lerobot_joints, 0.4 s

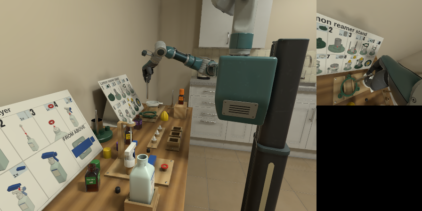R joints 86 66 -68 105 59 -92 62, 567 -333 256, 0 0 -100, 87 -48 0, 1, tips 15 35 124, 16 57 125, 7 45 63, -10 43 56, -22 42 51. Torso joints 651. Base. Camera 73 730 420, 35 -90 -27, -93 -37 3
{"j1.pos": 86.2, "j2.pos": 65.7, "j3.pos": -67.6, "j4.pos": 104.6, "j5.pos": 59.2, "j6.pos": -92.2, "j7.pos": 61.8, "grip.pos": 1, "thumb_x.pos": 15.1, "thumb_y.pos": 35.0, "thumb_z.pos": 123.7, "index_x.pos": 16.0, "index_y.pos": 56.6, "index_z.pos": 125.4, "middle_x.pos": 6.8, "middle_y.pos": 45.3, "middle_z.pos": 62.9, "ring_x.pos": -10.2, "ring_y.pos": 43.3, "ring_z.pos": 55.6, "little_x.pos": -22.0, "little_y.pos": 41.7, "little_z.pos": 50.7, "t1.pos": 651.4, "forward.pos": 0.0, "left.pos": 0.0, "turn_left.pos": 0.0}

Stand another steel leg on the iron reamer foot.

{"j1.pos": 88.3, "j2.pos": 52.0, "j3.pos": -68.9, "j4.pos": 99.8, "j5.pos": 58.5, "j6.pos": -92.9, "j7.pos": 61.3, "grip.pos": 0, "thumb_x.pos": 16.3, "thumb_y.pos": 46.3, "thumb_z.pos": 119.9, "index_x.pos": 17.8, "index_y.pos": 45.0, "index_z.pos": 121.1, "middle_x.pos": 6.7, "middle_y.pos": 45.3, "middle_z.pos": 62.9, "ring_x.pos": -10.3, "ring_y.pos": 43.6, "ring_z.pos": 55.4, "little_x.pos": -21.4, "little_y.pos": 41.3, "little_z.pos": 51.0, "t1.pos": 652.3, "forward.pos": -0.2, "left.pos": 0.0, "turn_left.pos": 0.0}
